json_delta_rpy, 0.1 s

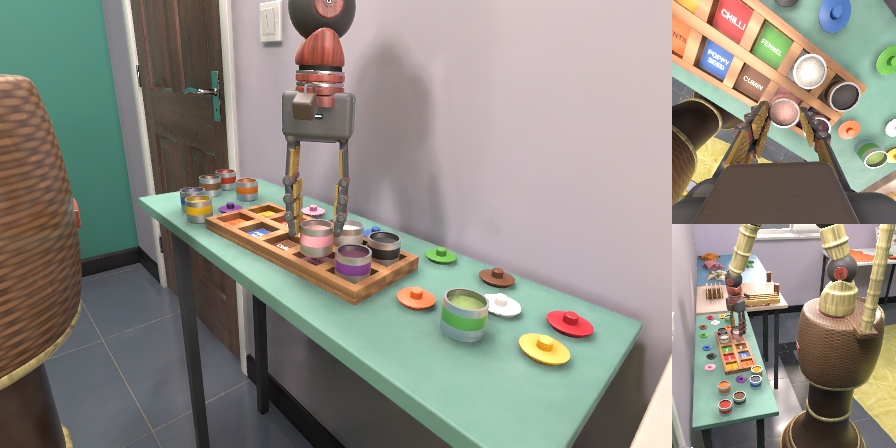R 485 -200 78, -1 0 -100, 72 -69 0, 48. Camera 184 -646 275, 56 75 -35, 81 -59 4

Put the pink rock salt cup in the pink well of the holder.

{"arm": {"position": {"x": 0.2, "y": -0.1, "z": -4.6}, "grip": 0.34}}
